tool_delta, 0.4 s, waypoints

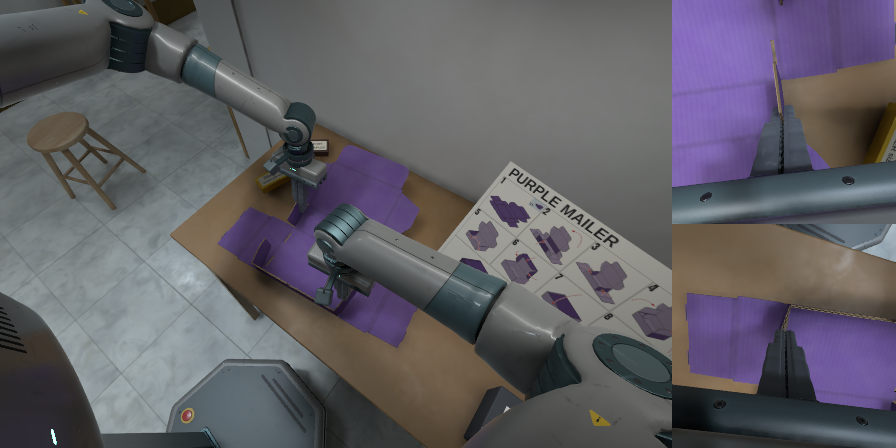R -2 680 251, 0 100 0, -86 0 51, 0. L -116 717 512, -8 99 -12, -86 -1 51, 2. Base. Camera 1568, -2 84 53, 100 3 0

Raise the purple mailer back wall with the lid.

R492500508500500500505 L523501493501458500498 B500500500
